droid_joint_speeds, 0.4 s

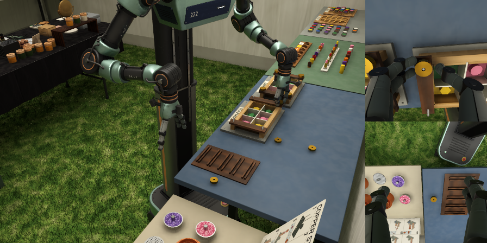R joints -28 33 132 29 -98 -91, 271 -310 192, 0 0 -100, -38 92 1, 126, tips 0 -75 146, 12 74 147, -12 74 147. L joints -29 28 109 25 -78 112, 259 350 72, 0 0 -100, 23 -97 0, 32, tips 0 25 145, 12 -24 146, -12 -25 147. Torso joints 931. Base. Camera 1067 -863 881, -67 51 -55, 62 78 -4

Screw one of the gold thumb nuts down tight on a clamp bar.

[0.01, -0.01, 0.00, -0.01, -0.01, -0.01, 0.00, 0.000, 0.000, 0.000, 0.000, 0.000, 0.000, 0.000, 0.000, 0.000, 0.00, 0.02, 0.00, 0.01, 0.02, 1.93, 0.87, 0.000, -0.014, 0.000, 0.000, 0.014, 0.000, 0.000, -0.003, 0.001, 0.000, -0.001, 0.003, 0.003]
